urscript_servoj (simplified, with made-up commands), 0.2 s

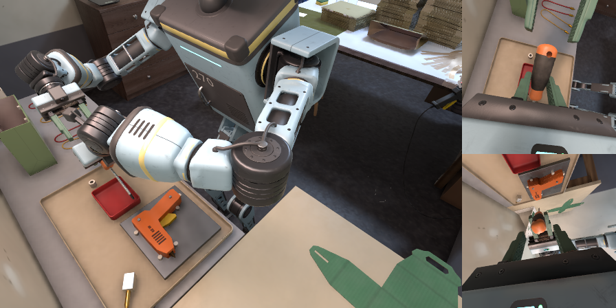R joints 71 34 -30 104 -81 79 -39, 497 -92 256, 0 87 -50, -100 0 1, 56. L joints 115 29 -91 99 -75 54 -24, 497 -17 210, 0 -60 -80, -100 -1 1, 31. Torso joints 424. Base. Camera 606 555 712, -50 -49 -71, -70 71 1
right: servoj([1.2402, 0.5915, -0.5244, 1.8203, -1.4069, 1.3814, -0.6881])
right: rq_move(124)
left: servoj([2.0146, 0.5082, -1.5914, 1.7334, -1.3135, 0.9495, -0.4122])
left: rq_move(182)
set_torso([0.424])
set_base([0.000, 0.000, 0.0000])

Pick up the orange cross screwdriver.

right: servoj([1.2287, 0.5508, -0.5644, 1.8171, -1.4585, 1.3437, -0.6837])
left: servoj([2.0159, 0.5081, -1.5917, 1.7343, -1.3141, 0.9499, -0.4102])
left: rq_move(254)
